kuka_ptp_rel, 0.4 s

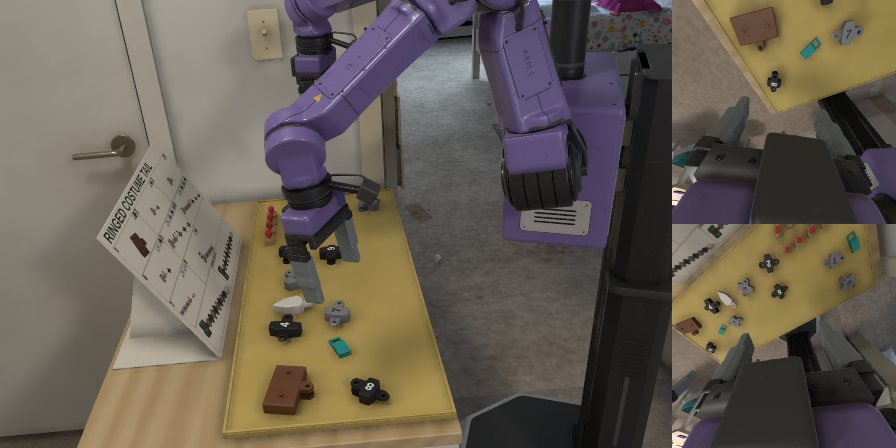R joints 150 -11 39 68 20 -99 71, 487 43 1107, 0 0 -100, 0 -100 0, 94. L joints 168 -4 -34 119 28 -73 -30, 345 414 1000, -15 -4 -99, -21 -97 7, 94. Torso joints 685. Base. Camera 56 1128 1500, 32 -82 -48, -94 -32 -8

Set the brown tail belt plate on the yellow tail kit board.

L: PTP_REL {A1 -1.91, A2 18.97, A3 8.90, A4 -2.80, A5 -22.67, A6 1.50, A7 -4.41}
